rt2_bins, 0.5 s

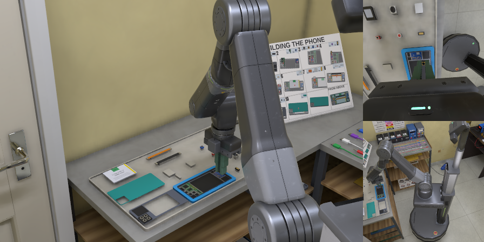R 535 -70 47, 0 -1 -100, -93 -37 0, 8. Base. Camera -556 429 866, 83 -28 -48, -32 -95 1

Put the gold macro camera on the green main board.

0 99 204 121 128 128 128 235 128 128 128
